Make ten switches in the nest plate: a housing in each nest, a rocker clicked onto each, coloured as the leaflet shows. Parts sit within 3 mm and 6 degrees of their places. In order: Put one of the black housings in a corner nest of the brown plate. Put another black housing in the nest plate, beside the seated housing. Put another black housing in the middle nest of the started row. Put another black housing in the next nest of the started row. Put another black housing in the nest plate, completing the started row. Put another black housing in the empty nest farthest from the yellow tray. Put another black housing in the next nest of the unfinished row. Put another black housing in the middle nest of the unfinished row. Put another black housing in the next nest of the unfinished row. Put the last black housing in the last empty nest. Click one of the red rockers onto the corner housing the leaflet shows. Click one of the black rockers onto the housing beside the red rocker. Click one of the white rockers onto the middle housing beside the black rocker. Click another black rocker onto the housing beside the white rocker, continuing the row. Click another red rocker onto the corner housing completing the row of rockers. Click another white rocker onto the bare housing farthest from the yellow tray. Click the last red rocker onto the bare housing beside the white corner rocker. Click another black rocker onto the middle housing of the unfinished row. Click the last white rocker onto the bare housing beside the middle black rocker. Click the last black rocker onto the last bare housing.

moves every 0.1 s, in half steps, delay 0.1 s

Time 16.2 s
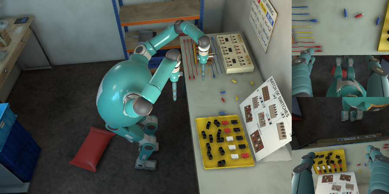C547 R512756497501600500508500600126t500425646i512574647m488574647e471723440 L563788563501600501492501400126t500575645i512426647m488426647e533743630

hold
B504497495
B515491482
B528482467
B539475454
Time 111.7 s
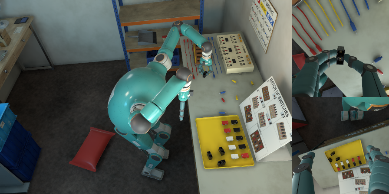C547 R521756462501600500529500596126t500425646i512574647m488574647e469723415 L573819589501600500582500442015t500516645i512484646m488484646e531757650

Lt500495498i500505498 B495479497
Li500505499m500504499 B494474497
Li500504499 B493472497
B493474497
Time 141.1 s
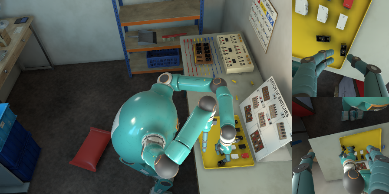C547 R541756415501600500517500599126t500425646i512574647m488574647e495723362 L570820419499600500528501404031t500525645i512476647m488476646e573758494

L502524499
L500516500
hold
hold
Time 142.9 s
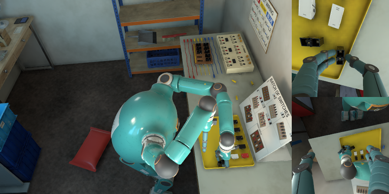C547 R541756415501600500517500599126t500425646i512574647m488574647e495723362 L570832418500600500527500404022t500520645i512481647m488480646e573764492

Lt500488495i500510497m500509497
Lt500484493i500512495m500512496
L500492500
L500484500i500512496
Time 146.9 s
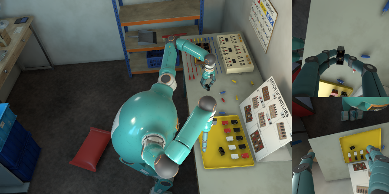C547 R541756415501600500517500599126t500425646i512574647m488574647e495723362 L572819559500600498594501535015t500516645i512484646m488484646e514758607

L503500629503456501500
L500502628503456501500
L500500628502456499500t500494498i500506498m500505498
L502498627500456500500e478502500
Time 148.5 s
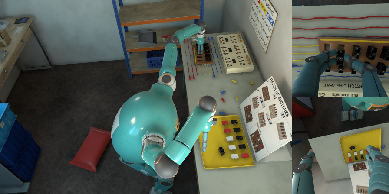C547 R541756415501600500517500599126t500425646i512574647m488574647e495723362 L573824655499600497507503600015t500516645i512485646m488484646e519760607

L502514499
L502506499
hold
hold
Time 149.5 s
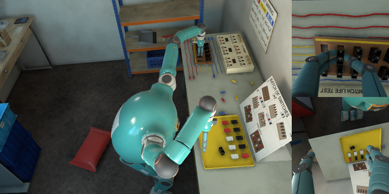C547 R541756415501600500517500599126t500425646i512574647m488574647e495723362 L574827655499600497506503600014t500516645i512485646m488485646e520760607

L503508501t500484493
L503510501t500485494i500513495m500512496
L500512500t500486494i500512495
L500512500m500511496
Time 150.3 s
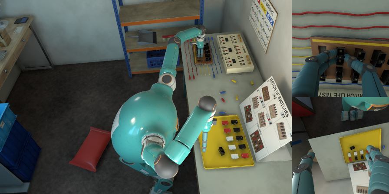C547 R540756415501600500517500599126t500425646i512574647m488574647e495723362 L573831656499600497505503600014t500515645i512485646m488485646e521760607

Lt500485494m500512496
hold
Lt500489496i500510497m500509497
L504504500t500496499i500503499m500503499
Lt500501500i500499500m500499500
Lt500502500i500498500m500498500
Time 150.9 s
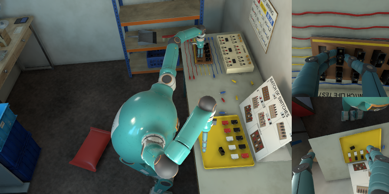C547 R540756415501600500517500599126t500425646i512574647m488574647e495723362 L573831656499600497505503600015t500516645i512484646m488484646e521760606

Lt500503500i500497500m500497500
Lt500504500i500496500m500496500
Lt500507500i500494500m500494500
Lt500505500m500496500
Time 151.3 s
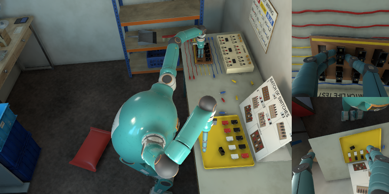C547 R541756415501600500517500599126t500425646i512574647m488574647e495723362 L574831655499600497506503600022t500520645i512481646m488481646e521760606

hold
Lt500501500
L500496500t500501500i500499500m500499500
L500488500
L501472497
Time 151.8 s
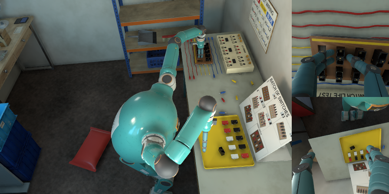C547 R541756415501600500517500599126t500425646i512574647m488574647e495723362 L574831656499600497506503600030t500524645i512477646m488477646e521760606

L499452494500502500500
L500448478500512500500
L500458453500526500500e452502507
L501474423499544498500
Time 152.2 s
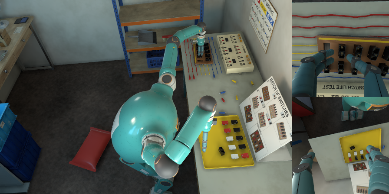C547 R541756415501600500517500599126t500425646i512574647m488574647e495723362 L574822653499600498509502600031t500525645i512476646m488477646e517759607

L501488396499560498500
L499498379500570500500
L500502372500574500500e454510503
L500502369497574499500
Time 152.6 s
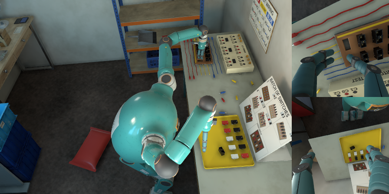C547 R541756415501600500517500599126t500425646i512574647m488574647e495723362 L574819633500600499548501588031t500525645i512476646m488477646e504760608

L500500369497574499500
L500502369497574499500e496502500
L500502369497576499500e507504501
L500502369498576501500e521502501
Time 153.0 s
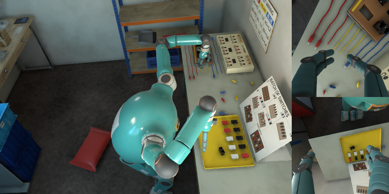C547 R541756415501600500517500599126t500425646i512574647m488574647e495723362 L574819605500600500587500550031t500525645i512476646m488477646e499761609

L500502369498574501500e534500501
L501500371496574500500
L500500369497574499500
L501502371498574501500
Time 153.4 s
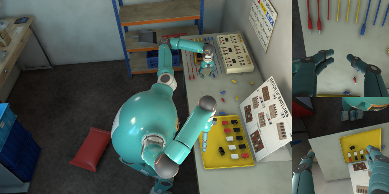C547 R541756415501600500517500599126t500425646i512574647m488574647e495723362 L574819578500600499600500496031t500525645i512476646m488477646e506761609

L501500371498574501500
L499500370497574499500
L500500372497572499500
L500500372499572498500
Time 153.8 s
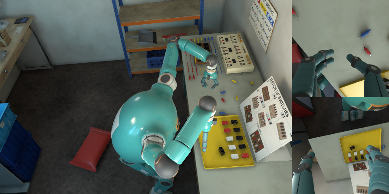C547 R541756415501600500517500599126t500425646i512574647m488574647e495723362 L574819550500600499583500444031t500525645i512476646m488477646e523757605

L500500372500574500500e612476438
L499500370498574501500e611472423
L501500371497572499500e604476413
L500502372497574499500e598484402
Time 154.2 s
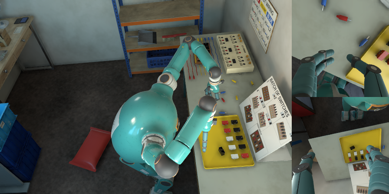C547 R541756415501600500517500599126t500425646i512574647m488574647e495723362 L574819523500600500541500409031t500525645i512476646m488477646e548752592

L500500372499574498500e592490390
L500500369497574499500e581492382
L499500370498574501500e569496379
L500500372499572498500e556500377
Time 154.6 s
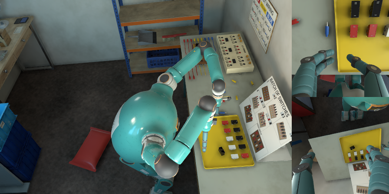C547 R541756415501600500517500599126t500425646i512574647m488574647e495723362 L574819491500600500480500402031t500525645i512476646m488477646e571749562

L500500372499574498500e545506373
L500500372497574499500e533510375
L501500374497574499500
L499500375497572499500
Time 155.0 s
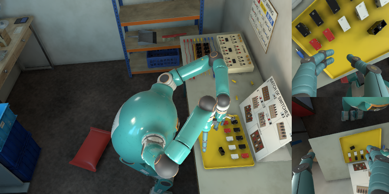C547 R541756415501600500517500599126t500425646i512574647m488574647e495723362 L574819467500600500437500423031t500525645i512476646m488477646e578750541

L500502381500568500500
L500504399499558498500
L499508428497542499500
L501514459497526499500
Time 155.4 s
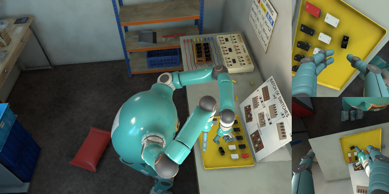C547 R541756415501600500517500599126t500425646i512574647m488574647e495723362 L574819442500600501407500462031t500525645i512476646m488477646e579755516

L501524484
L500526496
L500520500
L500510500500500500500
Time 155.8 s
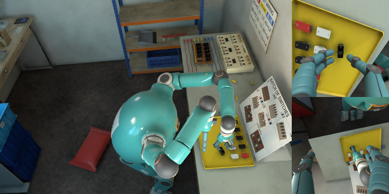C547 R541756415501600500517500599126t500425646i512574647m488574647e495723362 L574823436500600500404500473031t500525645i512476646m488477646e579758510

L501504502
hold
hold
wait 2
L498506501e499498498
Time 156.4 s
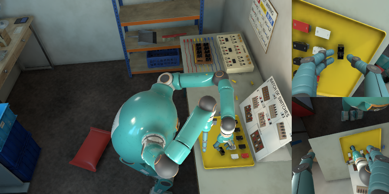C547 R541756415501600500517500599126t500425646i512574647m488574647e495723362 L574825437500600500404500473031t500525645i512476646m488477646e579759510

L498512501e500500500
L498518501e500504500
L498522501
L498522501
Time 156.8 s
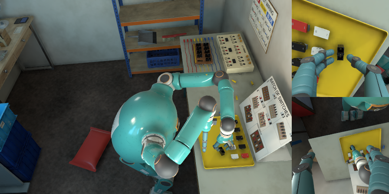C547 R541757415501600500517500599126t500425646i512574647m488574647e495723362 L574827437500600500404500473031t500525645i512476646m488477646e579759510

L500518500t500496500i500504500m500503500
L500514500t500495500i500505500m500504500
L499510498
Lt500495500i500505500m500504500
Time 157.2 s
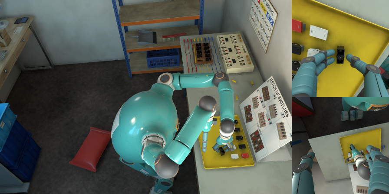C547 R541756415501600500517500599126t500425646i512574647m488574647e495723362 L574831437500600500404500473026t500522645i512479647m488478646e580761510

L500502500i500504500m500504500
hold
Lt500497499i500503499m500501500
L500498500t500490496i500508497m500506498
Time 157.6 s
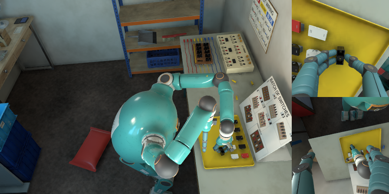C547 R541756415501600500517500599126t500425646i512574647m488574647e495723362 L574832437500600500404500473018t500518645i512483647m488482646e580762510

L500492500t500484493i500512495m500511496
L500484500m500512496
L500472500i500512496
L500462500t500487495
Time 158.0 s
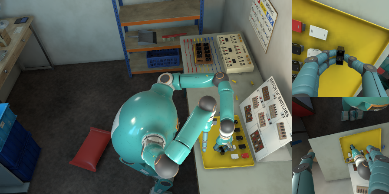C547 R541756415501600500517500599126t500425646i512574647m488574647e495723362 L574829437500600500404500473014t500515644i512484646m488484646e579760510

L502456499i500511496m500510496
L502458499t500488495
L500468500i500510497m500509497
L500480500t500489496
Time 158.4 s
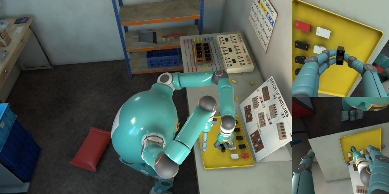C547 R541756415501600500517500599126t500425646i512574647m488574647e495723362 L574821437500600500404500473014t500515644i512485646m488484646e579757511

L500490500i500509497m500508497
hold
Lt500490496i500508497
Lt500491496m500507497
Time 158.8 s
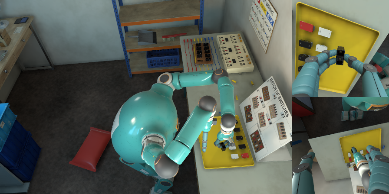C547 R541756415501600500517500599126t500425646i512574647m488574647e495723362 L574819437500600500404500473014t500516645i512485646m488484646e578755511

Lt500492497i500507497m500506498
L499500507500496500500
L499500521500490500500
L500500547500472500500t500491497m500507498
